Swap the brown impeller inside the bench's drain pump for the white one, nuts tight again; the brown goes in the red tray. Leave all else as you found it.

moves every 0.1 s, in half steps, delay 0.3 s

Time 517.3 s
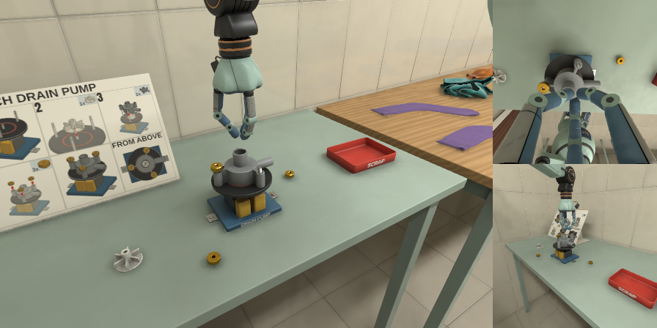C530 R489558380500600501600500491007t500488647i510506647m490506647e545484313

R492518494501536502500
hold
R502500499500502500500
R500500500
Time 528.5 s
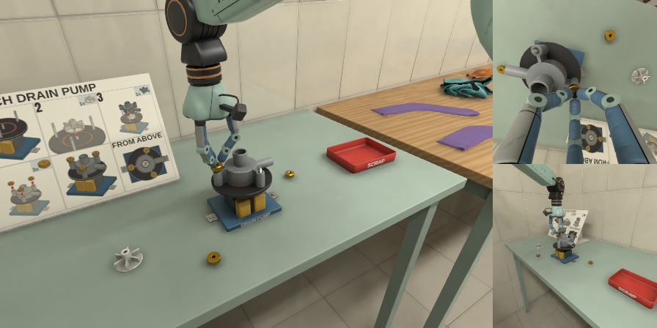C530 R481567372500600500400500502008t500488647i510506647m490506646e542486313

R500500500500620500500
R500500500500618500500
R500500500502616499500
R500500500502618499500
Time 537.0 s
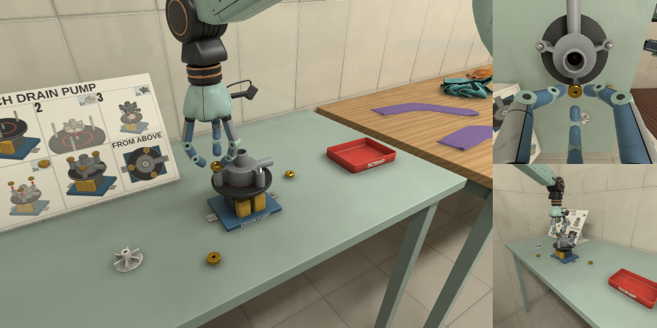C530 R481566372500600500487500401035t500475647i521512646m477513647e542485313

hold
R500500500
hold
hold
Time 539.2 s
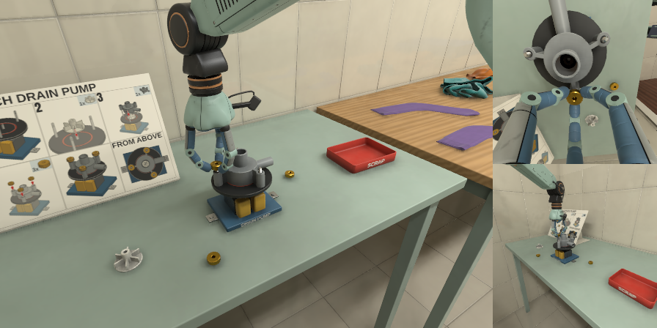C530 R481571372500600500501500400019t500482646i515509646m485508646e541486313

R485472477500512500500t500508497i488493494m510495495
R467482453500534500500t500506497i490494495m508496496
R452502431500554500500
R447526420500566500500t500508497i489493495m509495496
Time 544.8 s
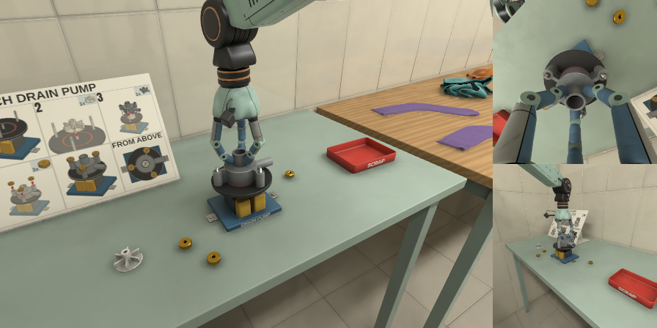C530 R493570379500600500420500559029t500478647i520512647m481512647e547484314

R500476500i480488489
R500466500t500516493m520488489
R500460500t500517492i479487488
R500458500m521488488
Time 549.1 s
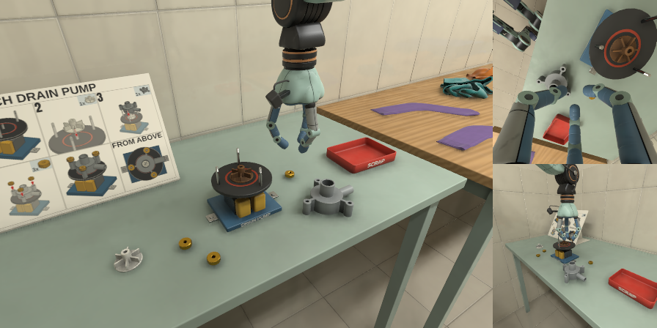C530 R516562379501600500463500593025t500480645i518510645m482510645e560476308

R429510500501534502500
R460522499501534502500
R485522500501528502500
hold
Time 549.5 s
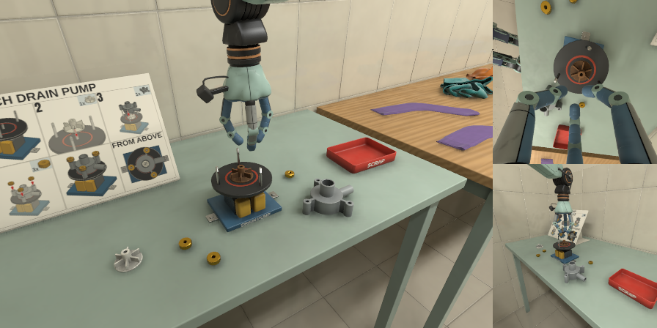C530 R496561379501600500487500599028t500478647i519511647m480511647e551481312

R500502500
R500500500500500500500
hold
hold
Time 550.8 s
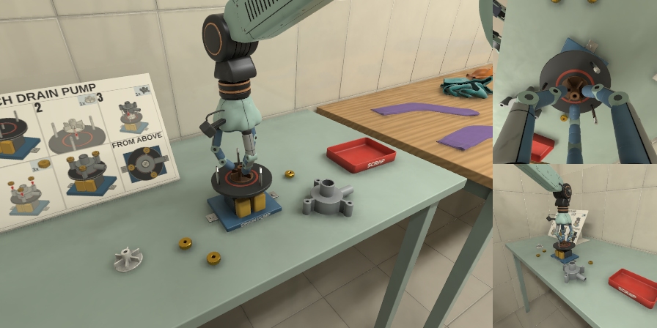C530 R493576379500600500453500588026t500479647i518511647m481511647e546486316

R500498500500500500500i497498501
Ri502501501
Rt500499500m504498500
Rt500502499i497498499m502499499
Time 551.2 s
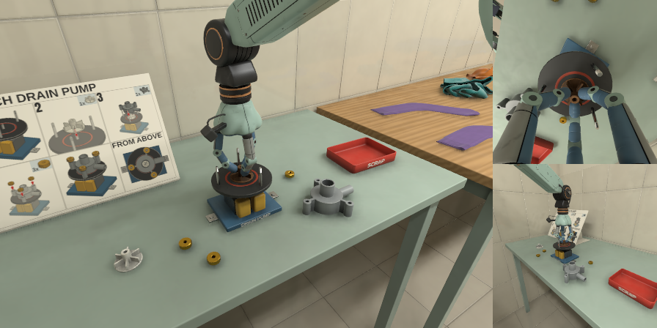C530 R493577379500600500453500588014t500485646i513507647m486508646e546486316

R500502500t500507497i490494496m507496496
Rt500511495i486492493m510494493
R500498500m510494494
R500482500t500509496i489493494
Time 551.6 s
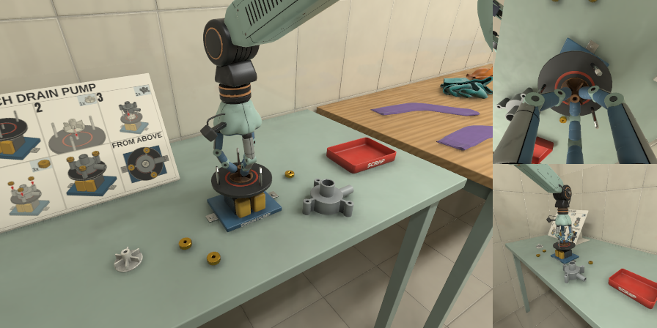C530 R493577379500600500453500588013t500486646i512507647m488507646e546486316

R502462501
R510446505m510493495
R524442516
R556462535
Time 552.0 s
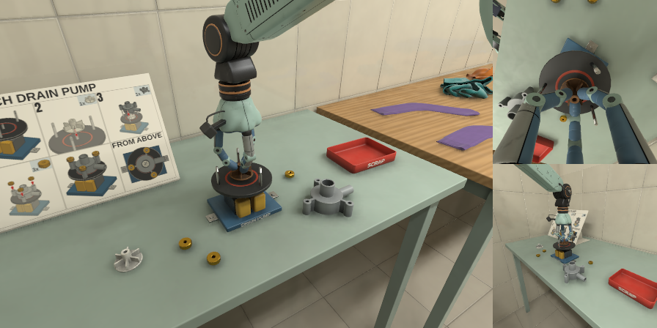C530 R493573379500600500453500588011t500487646i511507646m488507646e547485315

R587486553
R602498561
R602500561i489493494m511493494
R602500561t500511495i487492493m512492493
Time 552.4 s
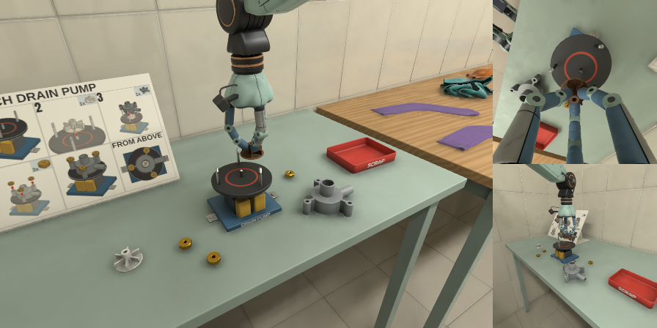C530 R505565386500600500453500588011t500487646i511506646m488507646e552483315

R602500563t500509496i489493494m510493494
R602502561
R602502561
R602504563t500510495i488493493m511492493
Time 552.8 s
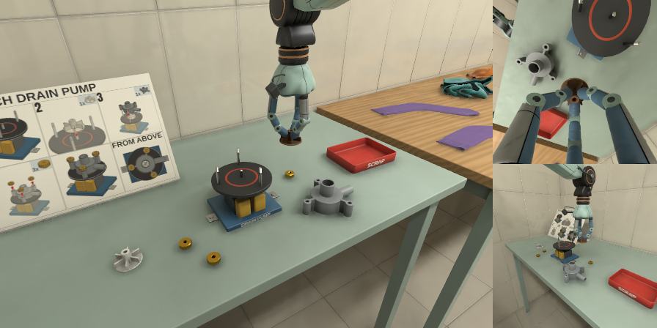C530 R527565400499600500452500588011t500487646i511506646m488507646e560485321

R602510563t500511494i486492491m513491492
R602514563t500512493i485491490m514490491
R599520560
R597532559500500500500t500512494i486491491
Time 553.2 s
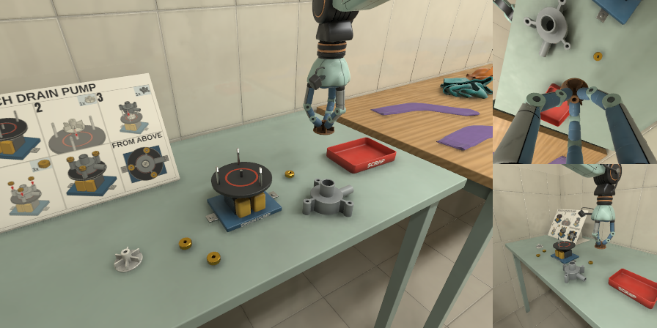C530 R547565412499600500452500588011t500487646i511506646m487507646e565489327

R590544557
R576558546
R556566533
R530560518
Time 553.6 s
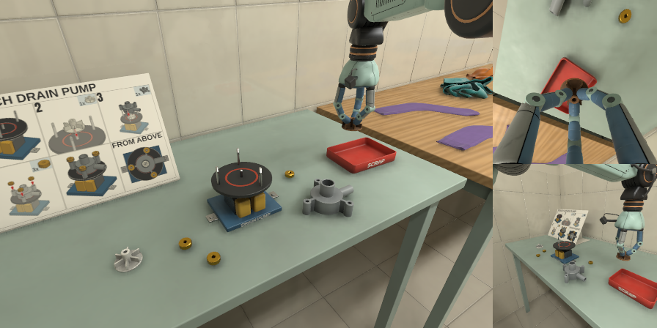C530 R569571425499600500452500588010t500487646i511506646m487506646e573500337

R513548509t500510495i488492493m512492493
R503526503t500512495i487491492m514491492
Rt499509496i491493494m510493494
Ri491494495
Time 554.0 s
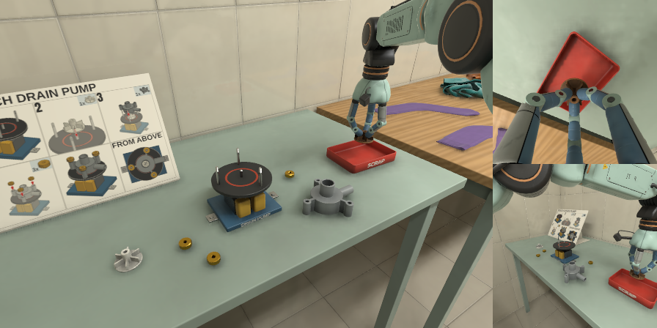C530 R579585431499600500452500588010t500487646i511506646m487506646e579512345

R498500499
Rt499509496
R500502500
R500516500
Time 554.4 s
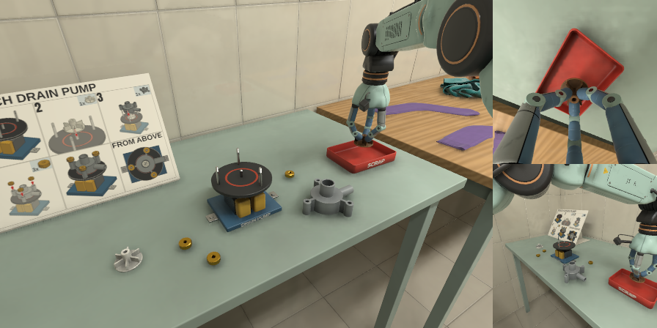C530 R579586432500600500452500588011t500486646i511506646m487506646e579512345

R500532500
R500542500
R500544500
R500536500
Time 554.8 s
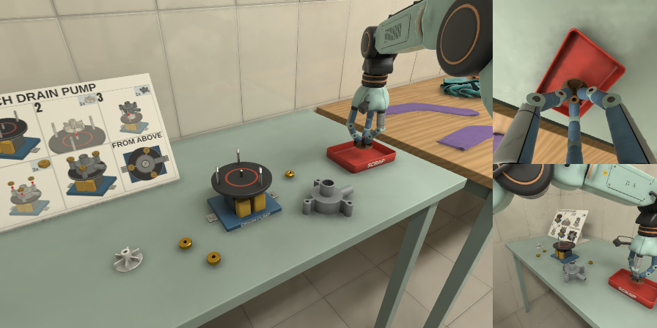C530 R579590431500600500452500588011t500486646i511506646m487506646e579513346

R500524500
R500514500
hold
Rt499511495i489492494m510492494
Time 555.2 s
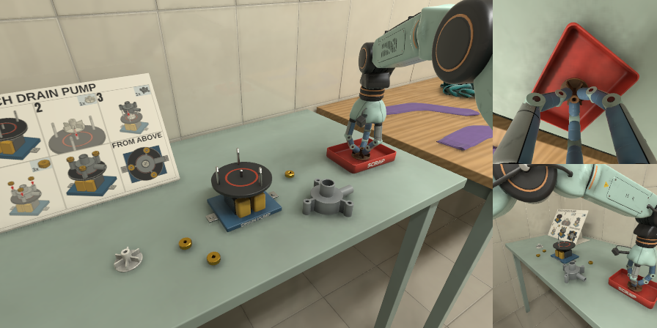C530 R579597432500600500452500588011t500486646i511506646m487506646e579515347

Rt499512494i487491492m512491493
Rt499510496i490493494m509493495
Rt500503498i497498498m503498498
Rt500499500i501501500m499501500
Rt500497500i503502500m497502500
Rt500495500i504503500m496503500
Rt500492500i507504500m493504500
Rt500492500i507504501m496503501
Rt500496500i504502501
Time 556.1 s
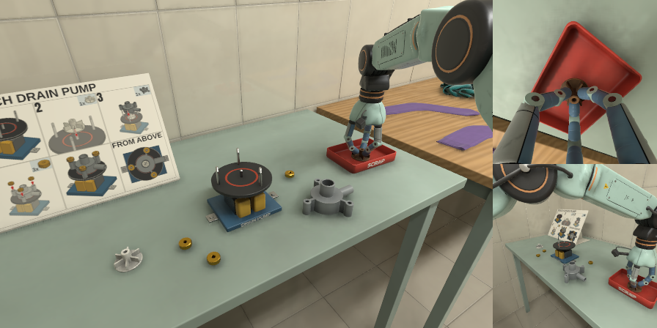C530 R579598432500600500452500588015t500484646i513507646m485507646e579516347

R500496500t500499500
R500472500t500501500
R497444497
R484420488t500501500
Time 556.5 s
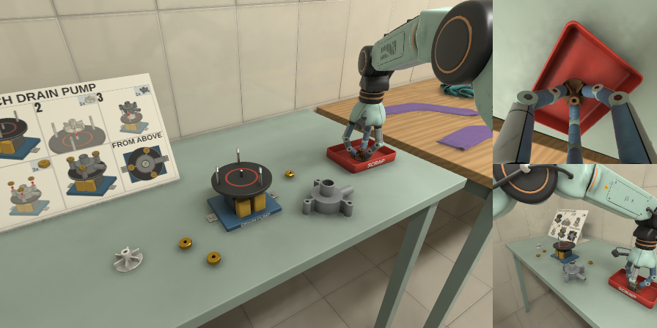C530 R579598432500600500452500588029t500477646i519511647m481511647e579516347

R465406479
R438412460
R414428444
R401446435
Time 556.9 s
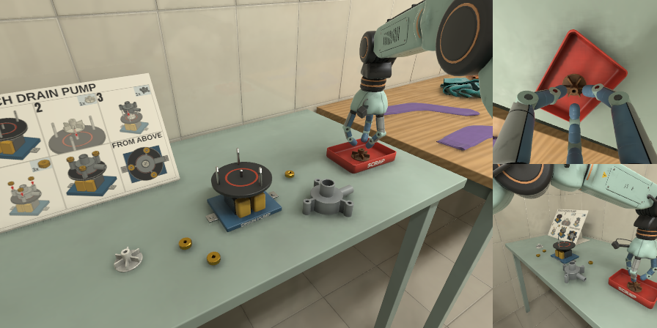C530 R577585430500600500452499588028t500478646i519511647m481511647e577508343

R396462433
R392474432
R392482430
R387488429
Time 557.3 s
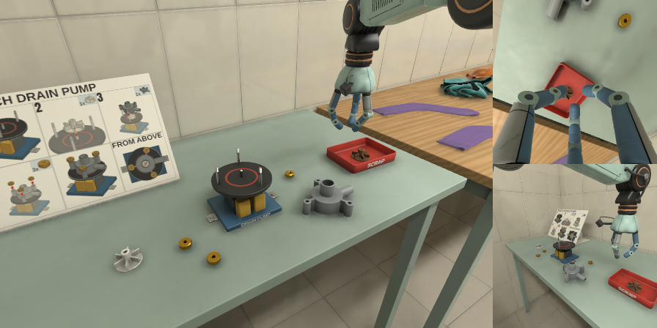C530 R558570418500600501452499588028t500478646i519511647m481511647e569492331

R389494429
R389496429
R390498431
R389500429
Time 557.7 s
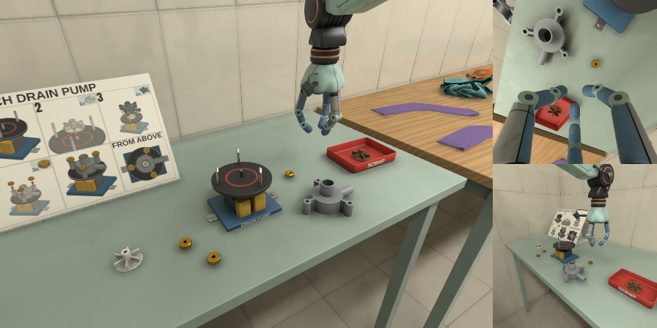C530 R534567402500600500453500588028t500478646i519511647m481511647e561484321

R392500430500500500500
R390500431
R390500431
R389500429
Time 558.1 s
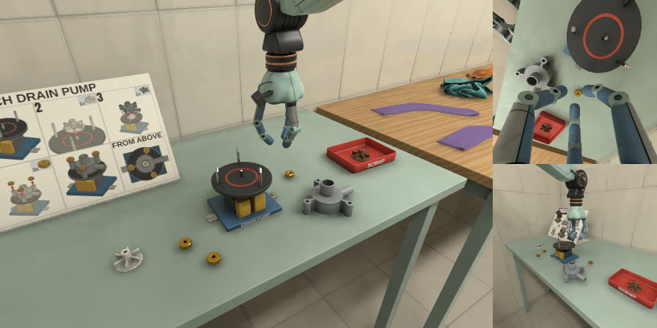C530 R513566389500600500453500588028t500478646i519511647m481511647e555482316

R389500429
R390502431
R390504431
R389508429
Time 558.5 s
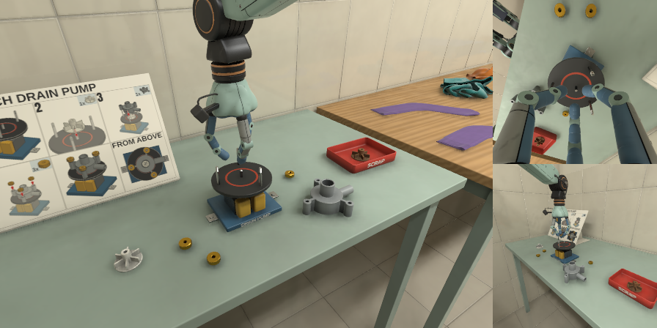C530 R485566371500600501453500588028t500478646i519511647m481511647e543483311

R392514430
R392526432
R397540435
R418556447
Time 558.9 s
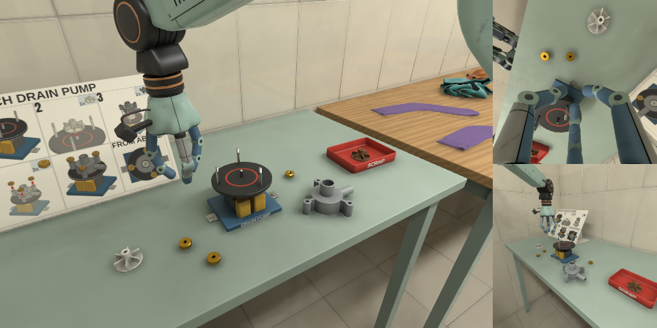C530 R461567355500600500453500588028t500478646i519511647m481511647e530489307

R441566463
R470562482
R490546495
R500526500
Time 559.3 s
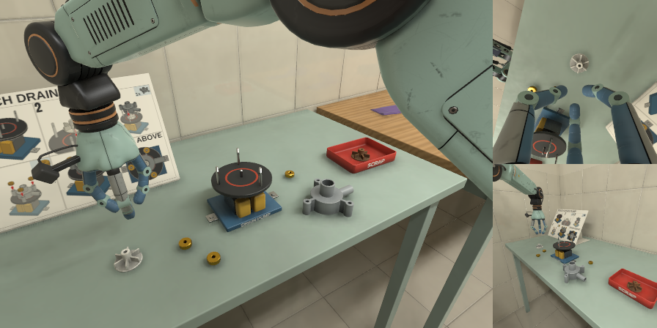C530 R441577342501600500453500588028t500478646i519511647m481511647e516500305

hold
hold
R500500500
hold
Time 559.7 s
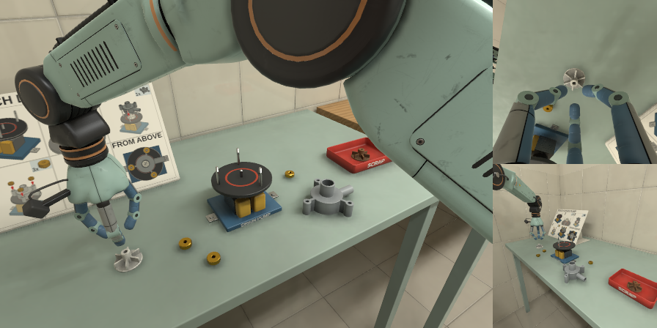C530 R438586341500600500453500588028t500478646i519511647m481511647e515502305

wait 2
R499514498500476500500
R499532496500454500500
R499544496500456500500
R501546498500466500500
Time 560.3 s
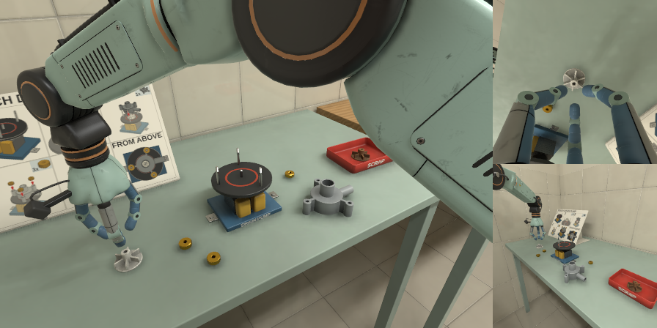C530 R438586341500600500450500587028t500478646i519511647m481511647e515502305

R502540499500480500500
R500528500t500506500i494497500m506497500
R500516500t500503500i497499499m502499499
Rt500505498i492496497m508496497
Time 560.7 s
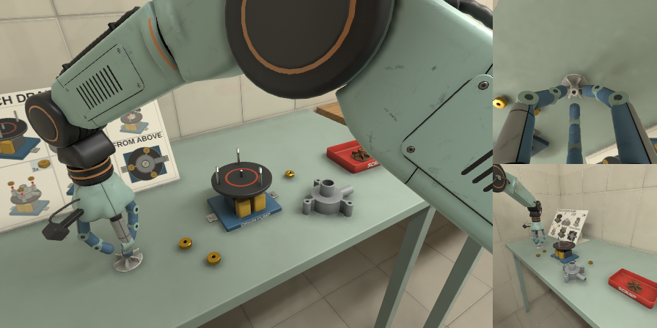C530 R438595340500600500427500569028t500478646i519511647m481511647e513505306

Rt500505500i495497500m505497500
Rt500504501i497498501m503499501
Ri498499501m502499501
Rt500502498i496498497m504498497
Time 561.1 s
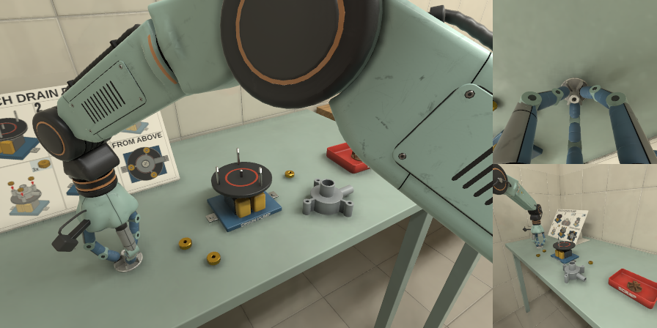C530 R438598340500600500426500568017t500483646i514508645m486508645e513506306

Rt500506495i490494493m510494493
Rt500511493i485491490m515491490
hold
R500496500t500510495i486493492m513493492
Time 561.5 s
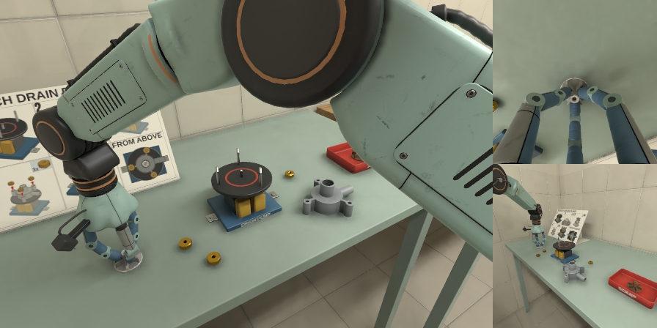C530 R438598340500600500426500568013t500485647i512507647m487507647e513506306

R500476500500502500500
R502452501500506500500
R508428506500516500500
R516414512500526500500
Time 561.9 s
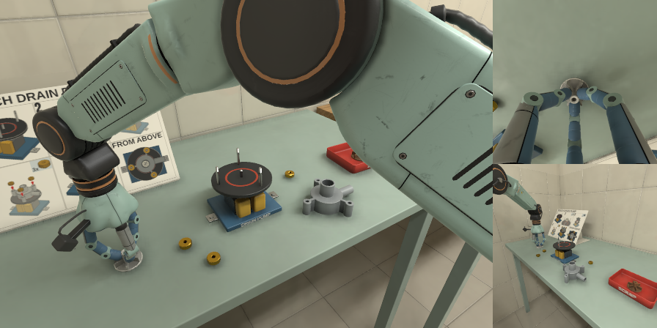C530 R438597340500600500427500568011t500486645i511506645m488506645e513505306

R535408525500530500500
R556412540500532500500
R572426552500532500500
R582444557499532498500
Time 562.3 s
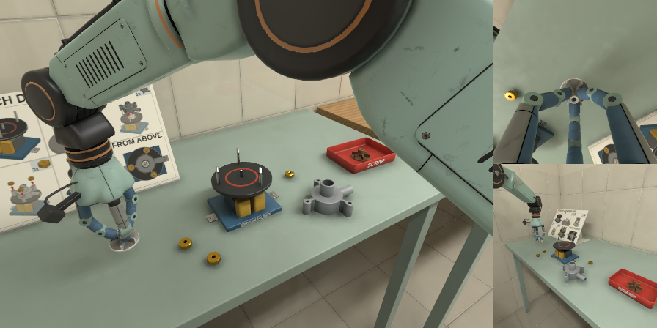C530 R441581342499600500437500578011t500486645i511506645m488506645e519497305

R588460564499532498500
R590472565499532498500
R593482566499532498500
R595490568500530500500
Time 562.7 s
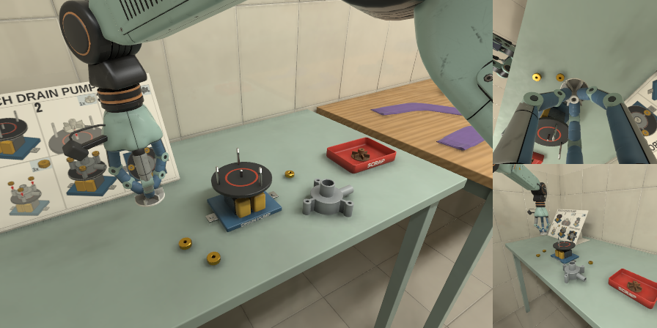C530 R455567352499600500455500589011t500486645i511506645m488506645e528490307

R595494568502530499500
R592500564501532498500
R574512553499530498500i486494492
R553522538500526500500
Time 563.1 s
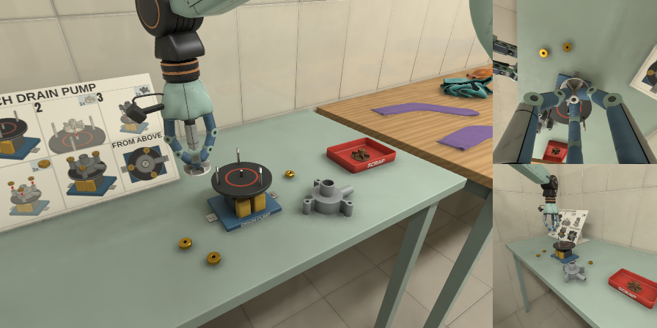C530 R478563368499600500480500598011t500486645i511506645m488506645e543484311

R529532519502516499500
R510534505
R500522500
hold
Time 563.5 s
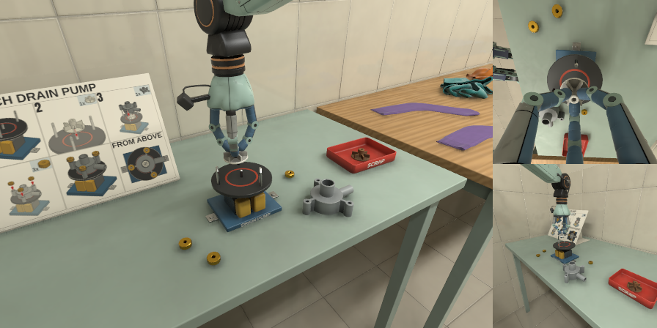C530 R493566379499600500501500600011t500486645i511506645m488506645e547484314

hold
hold
hold
R500510500
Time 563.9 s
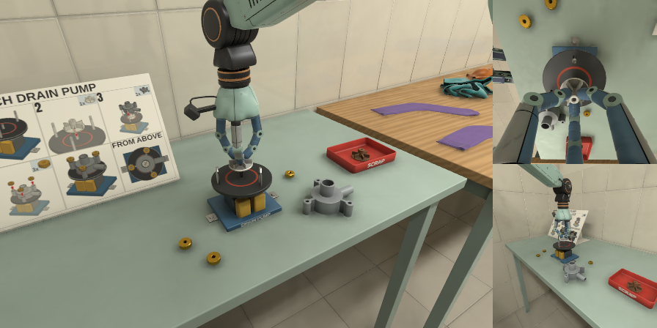C530 R493570379500600500502500600011t500486645i511506645m488506645e547484315

R500518500
R502522499
R502520499i485495492m514494492
R500516500
R500514500
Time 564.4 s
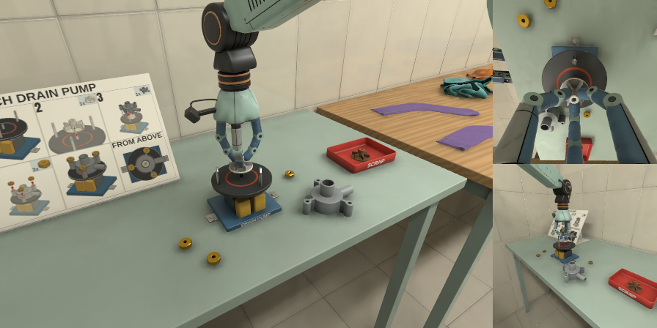C530 R493572379500600500502500600011t500486645i511506645m488506645e547485315

R500514500
R500514500
R500514500
R500512500
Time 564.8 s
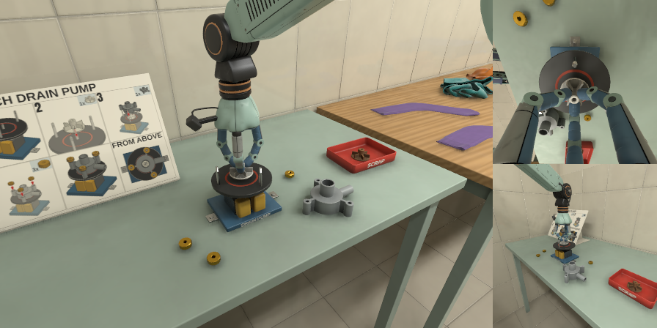C530 R493576379500600500502500600011t500486645i511506645m488506645e546486316

hold
hold
R500508500t500507497i489496494m511496495
Rt500502499i496499498m504499498
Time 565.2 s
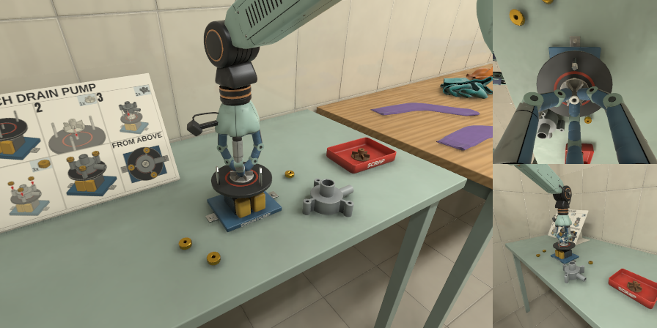C530 R493578379500600501502499600011t500486645i511507645m488506645e546486316

Rt500499500i501501500m499500500
Rt500497500i503501500m497501500
Rt500496500i503502500m496502500
hold
Ri502501501
Rt500498500i502501501
R500498500i502501501
